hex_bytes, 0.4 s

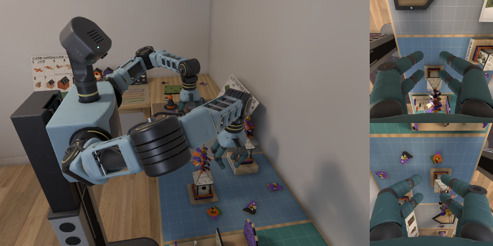R 134 512 602, -2 100 6, -99 -1 -16, 29, tips 18 -23 131, 19 23 131, -19 22 131, -19 -23 131. L 14 525 929, 0 100 0, 99 0 14, 24, tips 18 20 131, 19 -20 131, -19 -21 131, -19 20 131. Base. Camera 1636, -1 52 86, 100 1 0

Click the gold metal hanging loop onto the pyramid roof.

8FF7A484D7F881F80CBC7800800800800800800800800800800800800800800800800800800C84800800800800800800800800800800800800800800800
